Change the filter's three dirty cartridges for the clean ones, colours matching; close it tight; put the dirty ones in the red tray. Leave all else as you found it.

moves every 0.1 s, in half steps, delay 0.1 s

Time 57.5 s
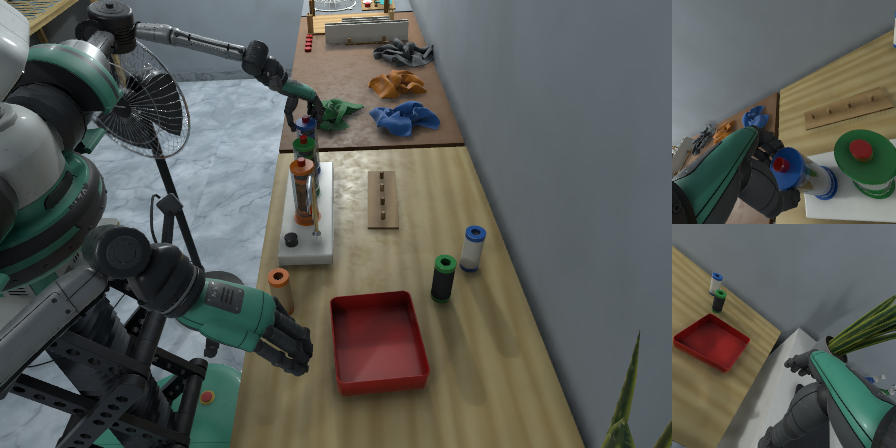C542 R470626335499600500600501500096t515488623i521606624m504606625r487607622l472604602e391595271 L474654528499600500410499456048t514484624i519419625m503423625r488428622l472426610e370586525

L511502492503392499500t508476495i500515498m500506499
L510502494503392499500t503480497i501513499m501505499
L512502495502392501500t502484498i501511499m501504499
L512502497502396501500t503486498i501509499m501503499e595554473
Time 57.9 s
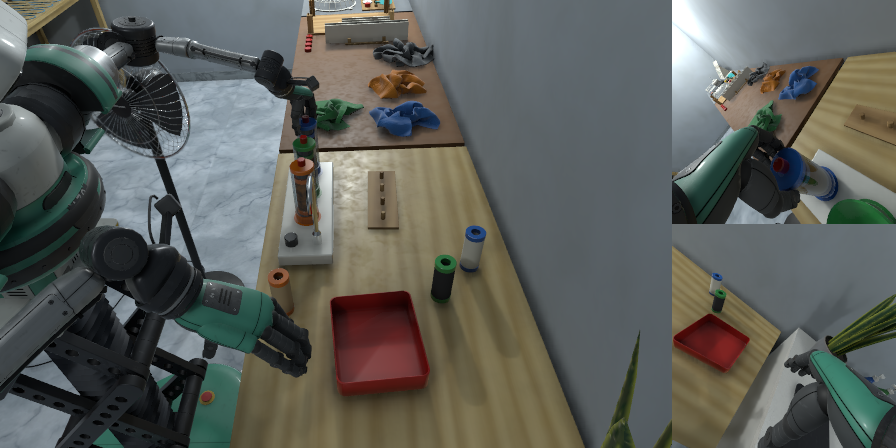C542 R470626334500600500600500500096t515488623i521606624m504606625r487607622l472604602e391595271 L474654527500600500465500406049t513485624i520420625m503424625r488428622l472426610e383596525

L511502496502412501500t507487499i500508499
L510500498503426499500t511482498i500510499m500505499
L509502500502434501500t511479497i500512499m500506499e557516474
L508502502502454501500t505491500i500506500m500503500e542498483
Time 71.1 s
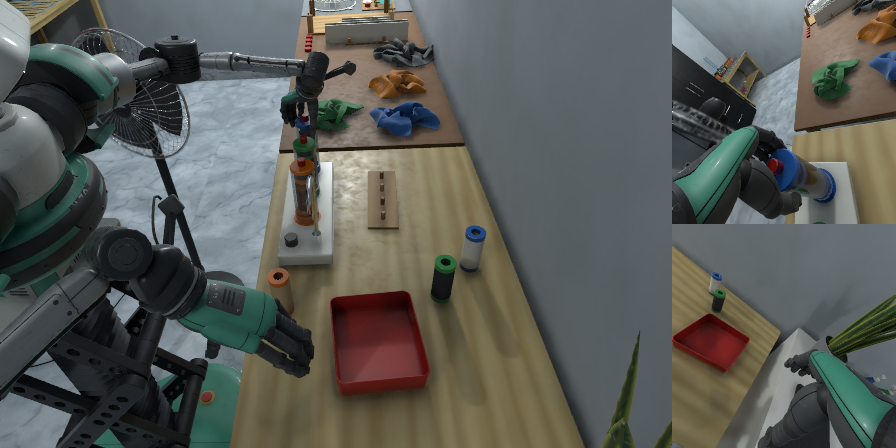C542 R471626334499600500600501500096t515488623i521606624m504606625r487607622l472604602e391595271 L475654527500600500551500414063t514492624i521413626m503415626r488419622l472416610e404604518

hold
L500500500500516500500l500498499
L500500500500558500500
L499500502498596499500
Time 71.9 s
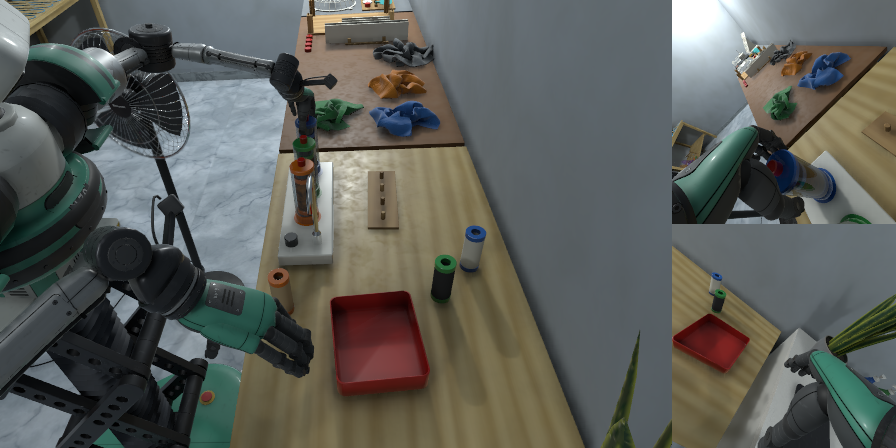C542 R471626334499600500600501500096t515488623i521606624m504606625r487607622l472604602e391595271 L475655527499600500474500403069t515495624i521412626m504411626r488412622l472409609e387597524

L498500499496612498500
L498498499496606498500
L500498500498594499500e462486500
L501498503498584499500
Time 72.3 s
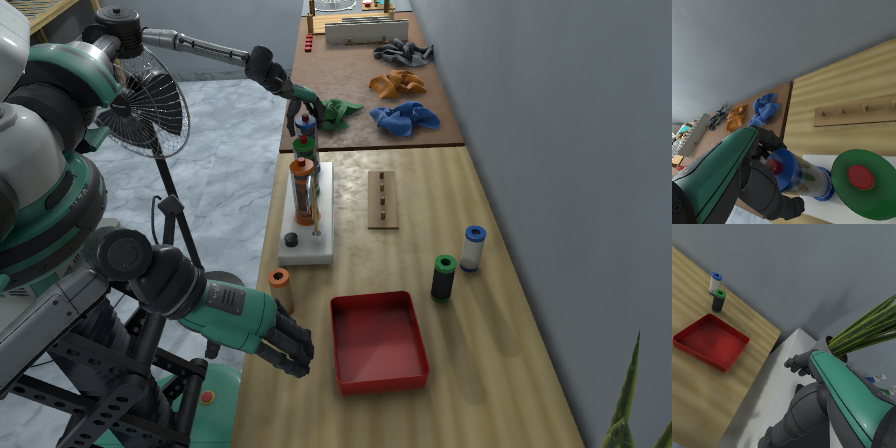C542 R471626334499600500600501500096t515488623i521606624m504606625r487607622l472604602e391595271 L475655526499600500409499459069t515495624i521412626m504411626r488411622l473409609e370588526

L502498501496578498500
L501500503498578499500
L501498503498578499500
L502498501498584499500
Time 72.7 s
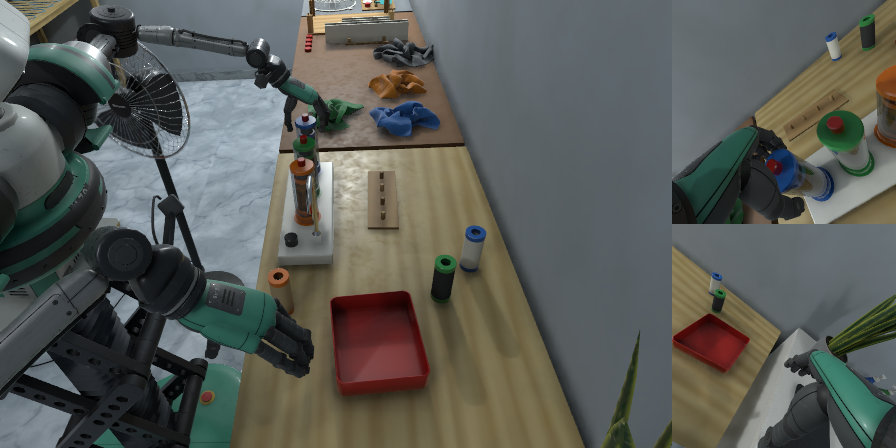C542 R471626334499600500600501500096t515488623i521606624m504606625r487607622l472604602e391595271 L475655527499600500400499509069t515495624i521412626m504411626r488412622l473409609e370589526

L500498500498594499500
L501498498498602499500
L503498499498608499500
L503500499498612499500t500496500i500503500m500504500r500503500l500504500
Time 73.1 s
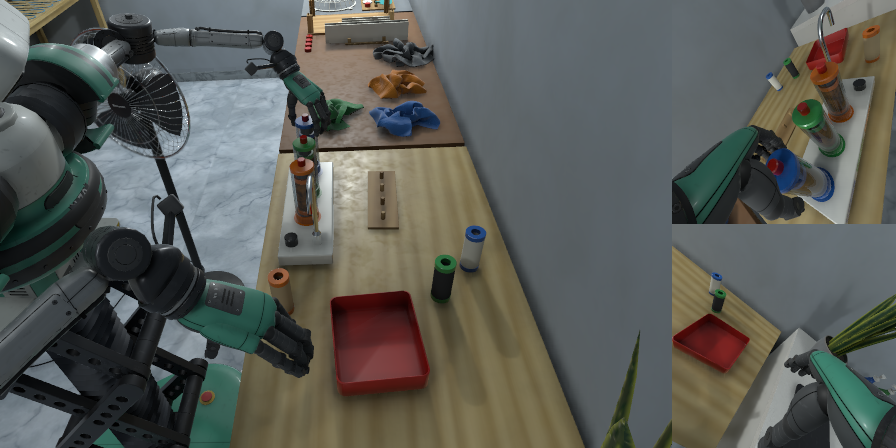C542 R471626334499600500600501500096t515488623i521606624m504606625r487607622l472604602e391595271 L475654527499600500427499568068t515495624i521412626m504411626r488411622l473409609e380594525

L500500500500614500500t500495500i500504500m500505500r500505500l500505500
L500498500500614500500t500495500m500505500l500505500e626516450
L500498500501614503500t500495500i500504500m500505500r500505500l500505500
L500494500501602503500t500495500i500504500m500505500r500504500
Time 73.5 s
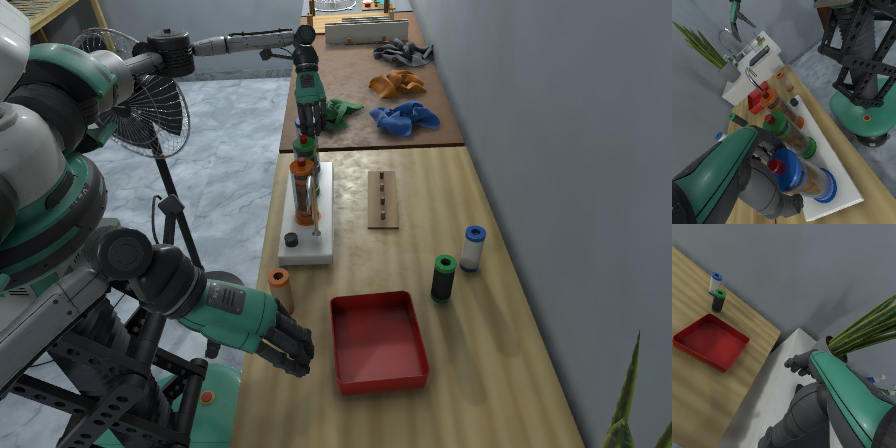C542 R471626335499600500600501500096t515488623i521606624m504606625r487607622l472604602e391595271 L475655527501600499500501600060t515491624i521415626m504416626r488416622l473415609e404600518

L498498499501560503500i500504500l500502500
L500498500t500493500i500504500r500505500l500503500
Lt501476496i500512498m500505498l500503500
Lt503458488i500522496m500511497
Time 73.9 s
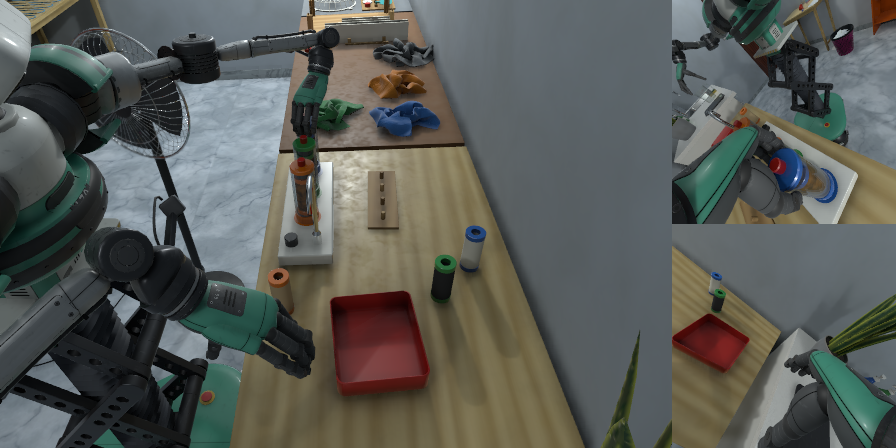C542 R471626334499600500600501500096t515488623i521606624m504606625r487607622l472604602e391595271 L475654526501600499546501589054t516488624i521418626m504420626r488420622l473419609e418600510

Lt506442473i500533491m500517495
L498500499502488501500t507443473i499533491
L498502499502446501500i499535490m501520495r500502500l500503500
L496502498502406501500t506450479i498531493m501518496r500504500l500504500
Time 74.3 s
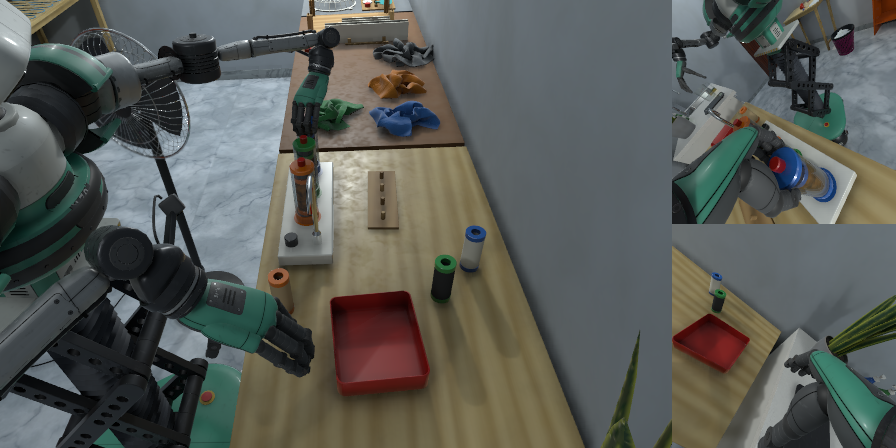C542 R471626335499600500600501500096t515488623i521606624m504606625r487607622l472604602e391595271 L475654527500600500539500592049t515484624i521419625m503421625r488423622l473421609e414601512

L496502498503388499500t504457484i499527494m501515497
L497504496501386498500t503464489i499522496m501512498
L499504497500384500500t503472493i499518497m501510498
L500504496500384500500t503480496i499513499m501507499
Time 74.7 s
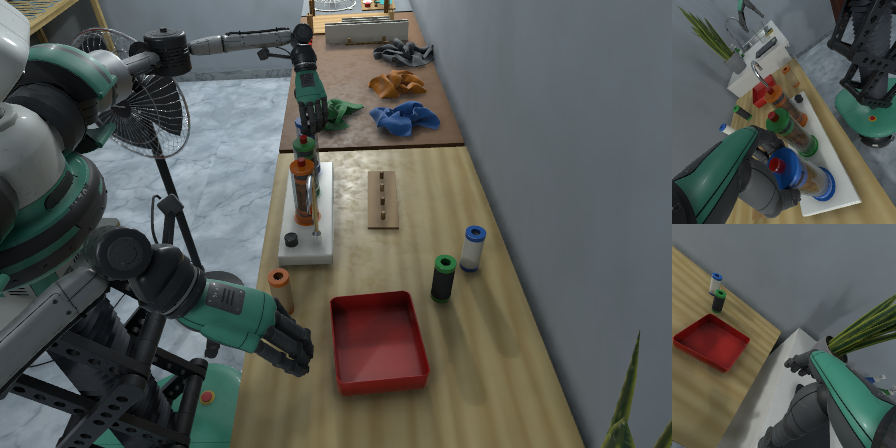C542 R471626335499600500600501500096t515488623i521606624m504606625r487607622l472604602e391595271 L475654527500600500461500592050t514485624i522419625m504421625r488427622l473425609e389598524

L500504496501388498500t503488499i499508500m500505500
L499504497501396498500t503490499i499506500m500504500
L499506497500406500500t504488499e440476504
L499506497500414500500t504481497i499510499m501505499
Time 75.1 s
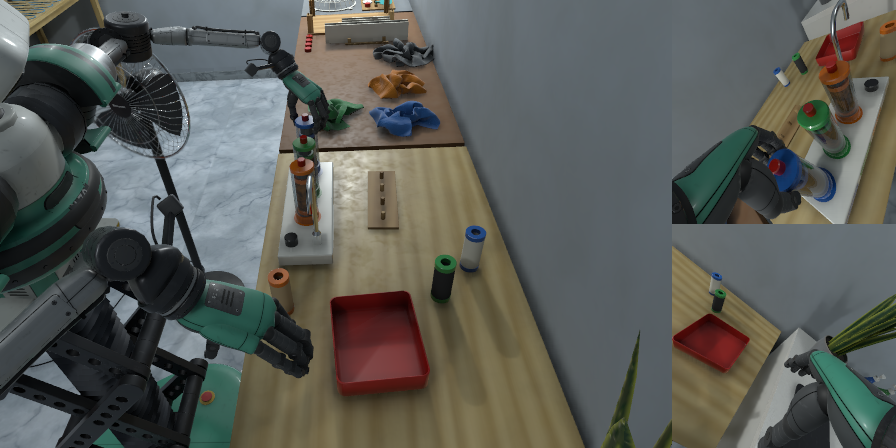C542 R471626334499600500600501500096t515488623i521606624m504606625r487607622l472604602e391595271 L475654527500600500411500546052t514487624i521420626m504422625r488427622l473425609e375591526

L500504496500418500500t505469494i499516498m501508499
L500504496502422501500t506456487i499523495m501512497
L500504496502422501500t506455486i499524495m501513497
L502504496502416501500t507457486l500501500
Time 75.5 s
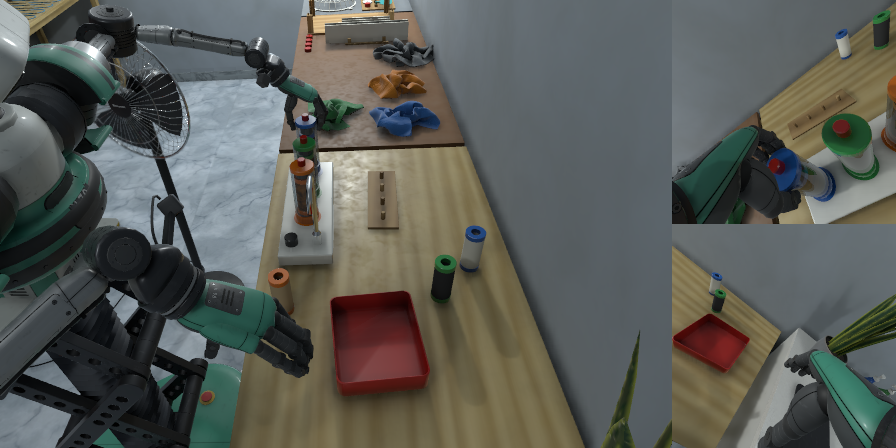C542 R471626334499600500600501500096t515488623i521606624m504606625r487607622l472604602e391595271 L475654527499600500401499488050t514486624i521420625m504422625r488427622l473425609e369588526

L504504497501406498500t506460488i499524495
L504504497501396498500t506466491i499520497m501512498
L505504498503388499500t505472493i499517497m501509498
L505504498502386501500t505477495i498514498m500508498
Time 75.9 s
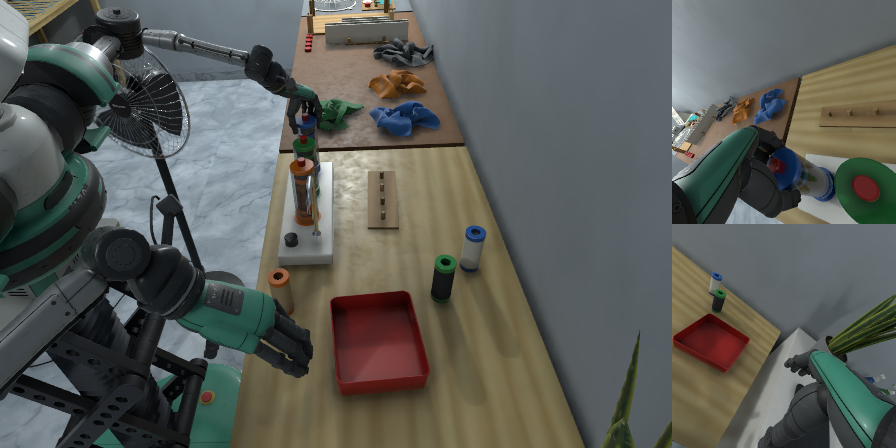C542 R470626334499600500600501500096t515488623i521606624m504606625r487607622l472604602e391595271 L474654527500600499429500429050t515485624i522420625m504421625r488427622l473426609e374591526

L505504498502386501500t505482497i498511499m500506499
L504502500502386501500t505483498i499510499
L504502500503384499500t505480497i499512499m501507499e597540465
L504502500503394499500t503483498i500509499m501505499e586522464
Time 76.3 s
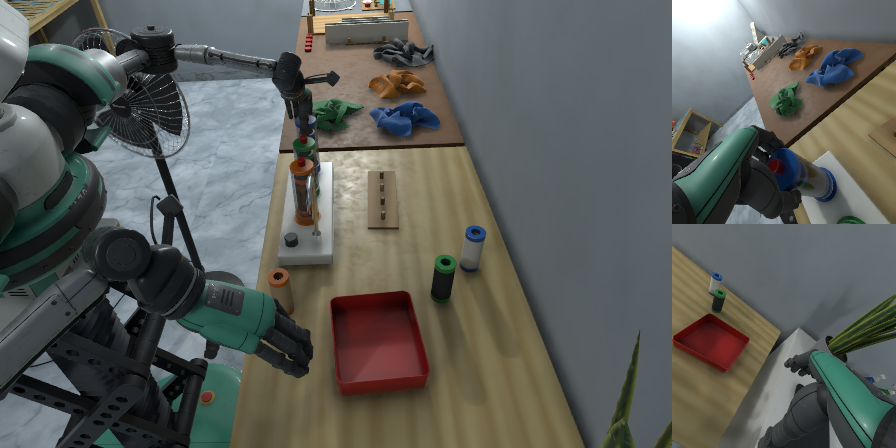C542 R471626334499600500600501500096t515488623i521606624m504606625r487607622l472604602e391595271 L475654527500600499504499400051t515487624i520420625m503422625r488427622l473426609e393600522

L504502500502434501500t501495500i500503500m500501500
L504502500502474501500t500501500i500499500m500499500r500499500l500499500
Lt501502500i500499500m500499500r500498500l500498500
Lt501502500i500498500m500499500r500497500l500497500
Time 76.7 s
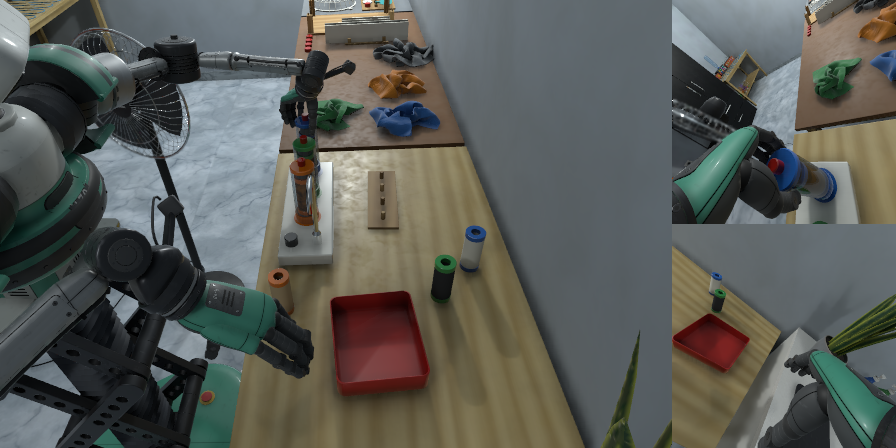C542 R471626334499600500600501500096t515488623i521606624m504606625r487607622l472604602e391595271 L475654527500600500552500415054t514487624i521418626m503420626r488427622l473425609e405604517

Lt501503500i500498500m500498500r500497500l500497500
Lt500507500i500494500m500494500r500492500l500492500
Lt500507500i500493500m501491500r500487500l500487500
Li500496500
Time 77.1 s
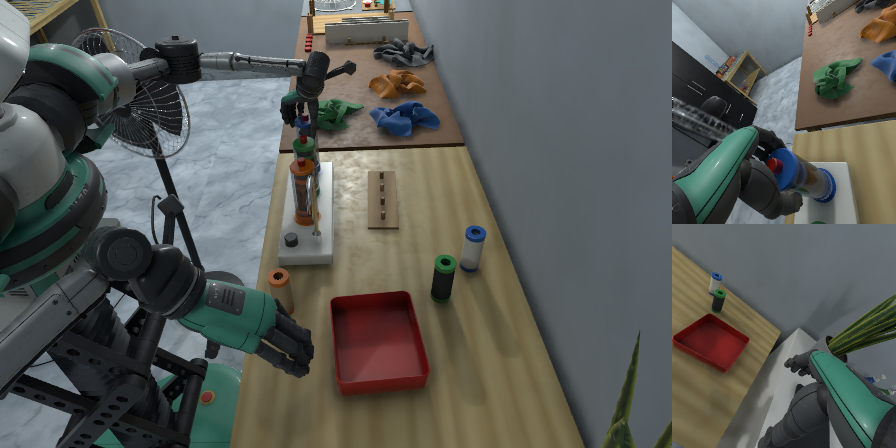C542 R471626334499600500600501500096t515488623i521606624m504606625r487607622l472604602e391595271 L475654526500600500552500415063t515492624i521414626m503415626r488420622l472419609e405604517

L499500502500504500500t500502500m501497500
L499500502500538500500i500501500m500501500l500499500
L500500500500580500500t500499500
L498500499498606499500
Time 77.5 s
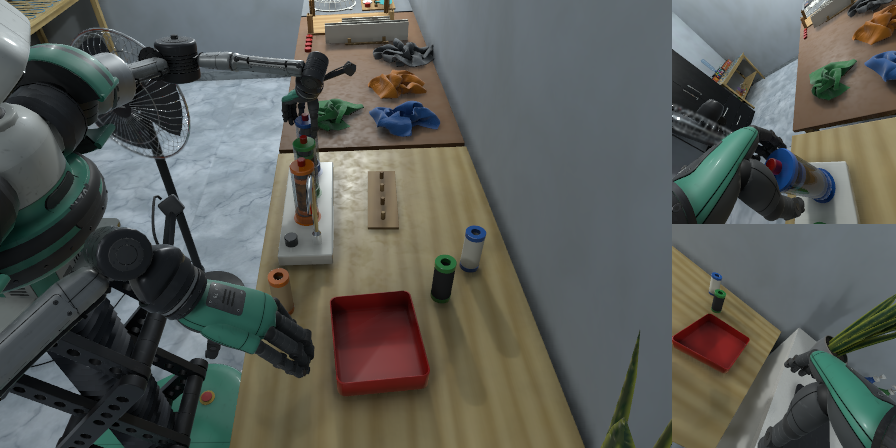C542 R471626334499600500600501500096t515488623i521606624m504606625r487607622l472604602e391595271 L475655527500600500543500410070t515496624i521411626m504411626r488411622l472410609e403603518

L496500500498612499500
L497498501498614499500
L500498500498614499500
L501500498498612499500
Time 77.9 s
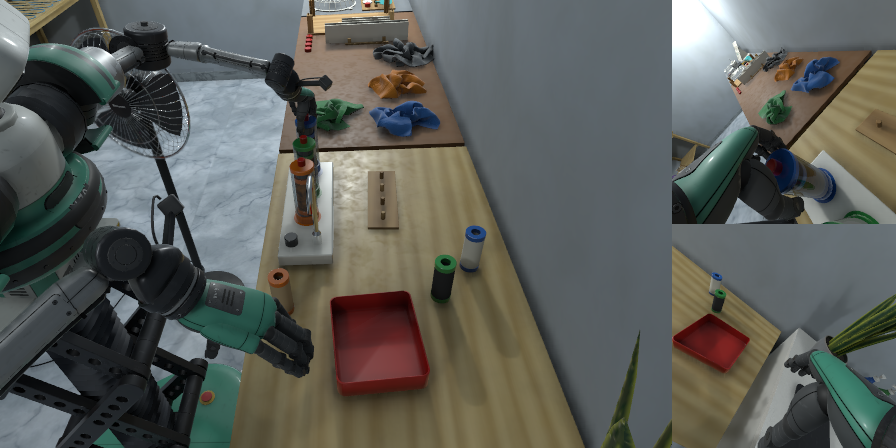C542 R471626334499600500600501500096t515488623i521606624m504606625r487607622l472604602e391595271 L475655527500600500456500410068t515495624i521411626m504412626r488411622l472410609e379594525

L499500497498610499500
L498500499498600499500e453480500
L499498502498588499500
L501498503498580499500
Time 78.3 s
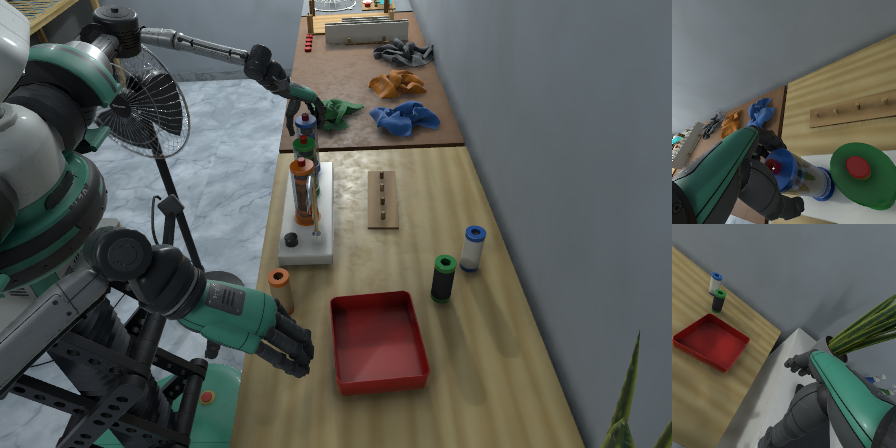C542 R471626334499600500600501500096t515488623i521606624m504606625r487607622l472604602e391595271 L475655526499600500406499465068t515495624i521411626m504412626r488411622l472410609e369589526

L501498503498578499500
L501498503496578498500
L502498501498580499500
L502498501498588499500
